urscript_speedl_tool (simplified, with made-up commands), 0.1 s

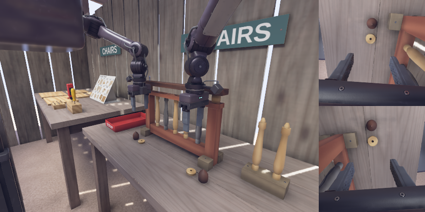R 122 209 539, 0 100 0, -76 0 -66, 66. L -100 210 797, 0 100 1, 76 0 65, 66. Base. Camera 406, 0 25 97, 100 0 0

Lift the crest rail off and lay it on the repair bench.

right: speedl(in_tool([-0.020, -0.007, -0.236, 0.00, 0.00, 0.00]), a=5)
right: rq_move(103)
left: speedl(in_tool([0.026, 0.002, -0.229, 0.00, 0.00, 0.00]), a=5)
left: rq_move(103)
set_base([0.000, 0.000, 0.00])
